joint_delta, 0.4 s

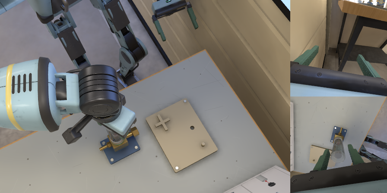R joints 131 44 -103 105 -78 86 129, 488 -212 1019, 0 0 -100, -94 -34 0, 52. L joints -32 4 -3 120 -50 12 -136, 256 198 738, 92 -25 -29, -27 -96 -4, 110. Torso joints 435. Camera 742 -283 1789, -32 21 -92, 61 79 -3

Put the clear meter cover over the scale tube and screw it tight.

R544523534535484510475500
